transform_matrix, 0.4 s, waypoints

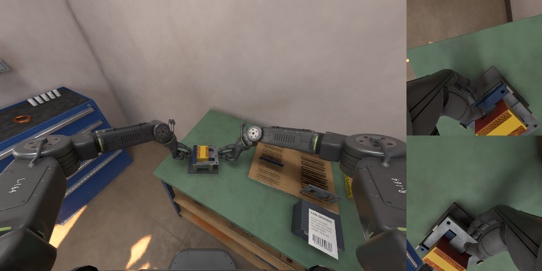R 533 -81 925, 0 96 -30, 0 -30 -96, 14, tips 13 26 104, 19 53 105, 5 53 105, -9 34 55, -18 33 50. L 534 65 925, 0 -88 -47, 1 -47 88, 14, tips 13 -26 105, 20 -52 105, 5 -53 106, -8 -34 55, -18 -32 50. Base. Head 0 46. Camera 135 0 1460, 69 0 -72, 0 -100 0
right matrix: 1.000 0.003 -0.001 0.533 0.002 -0.296 0.955 -0.081 0.003 -0.955 -0.296 0.925; gripper: 0.014; thumb: 0.013 0.026 0.104; index: 0.019 0.053 0.105; middle: 0.005 0.053 0.105; ring: -0.009 0.034 0.055; little: -0.018 0.033 0.050
left matrix: 1.000 0.005 -0.002 0.534 0.001 -0.472 -0.882 0.065 -0.006 0.882 -0.472 0.925; gripper: 0.014; thumb: 0.013 -0.026 0.105; index: 0.020 -0.052 0.105; middle: 0.005 -0.053 0.106; ring: -0.008 -0.034 0.055; little: -0.018 -0.032 0.050
base: 0.000 0.000 0.000
head: 0.000 0.800

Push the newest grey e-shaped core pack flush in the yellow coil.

right matrix: 1.000 0.000 -0.001 0.533 0.001 -0.286 0.958 -0.068 0.000 -0.958 -0.286 0.926; thumb: 0.012 0.026 0.104; ring: -0.009 0.034 0.054
left matrix: 1.000 0.005 -0.002 0.534 0.001 -0.472 -0.882 0.061 -0.006 0.882 -0.472 0.926; thumb: 0.012 -0.026 0.105; little: -0.018 -0.033 0.050
base: 0.000 0.000 0.001
head: 0.002 0.799
